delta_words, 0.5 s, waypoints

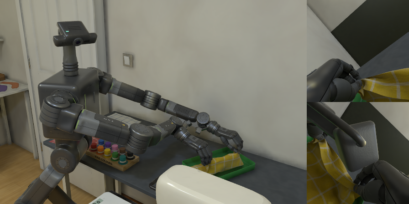R 238 746 1216, 29 93 -23, 74 -37 -56, 0, tips 16 54 122, 21 67 125, 4 63 124, -13 61 121, -28 63 109. L 398 742 1296, 41 85 -32, -68 52 52, 0, tips 20 -59 118, 20 -70 125, 4 -51 122, -13 -59 121, -27 -61 109. Base. Camera 831, 0 35 94, 100 0 0

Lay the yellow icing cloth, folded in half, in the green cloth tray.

R left 7 down 28 away 14 tipaway 2 cw 2 tipleft 2t503525485i500483495m501493497r500500500l500501500 L left 1 down 29 away 12 tipaway 1 cw 1 tipleft 1t499485490i500516496m500504498r500500500l500500500 B500500500
